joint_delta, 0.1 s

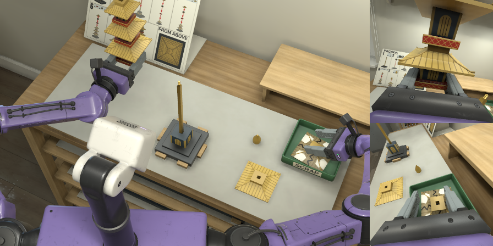R joints 75 72 76 57 143 75 -125, 554 -484 87, 43 69 -58, 85 -53 0, 61. L joints 108 43 66 113 -22 52 99, 642 57 361, 92 -40 0, -40 -92 0, 57. Torso joints 771. Camera -339 -170 1448, 57 5 -82, 6 -100 -2

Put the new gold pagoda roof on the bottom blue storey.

R526584497680478421567500 L501500500501500501499490
